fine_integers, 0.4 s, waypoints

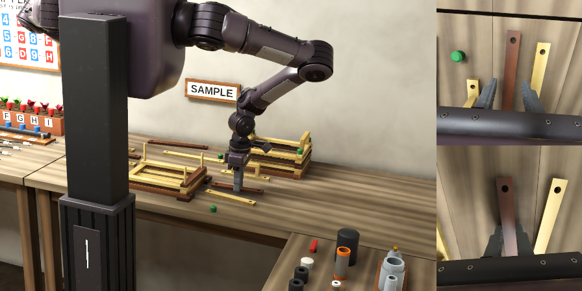R 326 -237 822, 0 0 -100, -100 -8 0, 21. L 450 338 842, 0 0 -100, 100 -2 0, 41. Base. Camera -1244 -744 1535, 89 33 -33, 36 -93 4
32648,-23733,82166,23062,-21294,-34,2077,45043,33788,84215,-22372,-22038,-29,4078,0,0,0

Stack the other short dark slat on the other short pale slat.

31742,-16115,91705,26071,-17554,-55,77,45015,33781,84237,-22378,-22042,-27,4078,-17,7,-1
